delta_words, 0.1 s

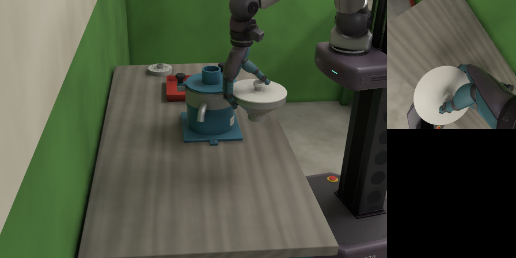R 158 553 1238, 57 81 15, -78 59 -21, 90, tips 15 1 126, 21 110 120, 4 102 126, -13 101 123, -28 105 101. Base. Camera 784, 0 48 88, 100 0 0

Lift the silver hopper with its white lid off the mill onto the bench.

R left 1 close 15t500530500i500487504m501485500r500498500l500500500 B500500500
